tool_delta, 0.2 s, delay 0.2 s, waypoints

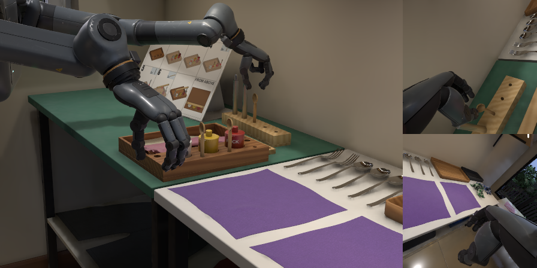R -69 308 894, 0 100 0, 88 0 -48, 55, tips 16 11 124, 27 82 125, 6 83 125, -16 83 121. L 164 313 1564, 4 99 13, -99 6 -15, 24, tips 17 -27 123, 25 -67 124, 6 -67 124, -13 -40 66. Base. Camera 1264, 0 29 96, 100 -2 0

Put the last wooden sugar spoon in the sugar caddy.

R500500499500500500499t500500500i500500500m500500500r500500500 L502501504500502500499t500500500i500500500m500501500r500500500 B500500500
